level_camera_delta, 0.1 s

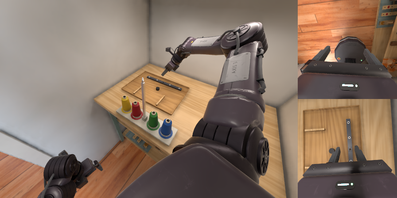R 121 438 714, -43 86 27, 55 1 83, 46. L -276 603 86, 0 100 0, 73 0 68, 110. Base. Head -43 45. Camera 1374, 0 71 70, 100 0 0

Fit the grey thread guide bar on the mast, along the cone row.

R502511511500501499500 L500500500 B500500500 E501500
